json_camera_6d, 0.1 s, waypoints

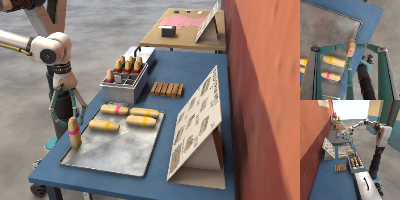R -289 80 1025, 4 88 47, -90 -17 40, 51, tips 0 -33 199, 27 16 199, -27 15 199. Base. Camera 689, -1 -87 -49
{"arm": {"position": [-0.289, 0.080, 1.025], "rotation": [-0.436, 0.443, -0.784, -0.899, -0.175, 0.401], "gripper": 0.051, "thumb": [0.000, -0.033, 0.199], "index": [0.027, 0.016, 0.199], "middle": [-0.027, 0.015, 0.199]}, "base": [0.000, 0.000, 0.000]}

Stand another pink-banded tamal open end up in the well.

{"arm": {"position": [-0.290, 0.083, 1.031], "rotation": [-0.606, 0.345, -0.717, -0.790, -0.373, 0.488], "gripper": 0.048, "thumb": [0.000, -0.033, 0.200], "index": [0.028, 0.017, 0.199], "middle": [-0.028, 0.016, 0.199]}, "base": [0.000, -0.001, 0.000]}
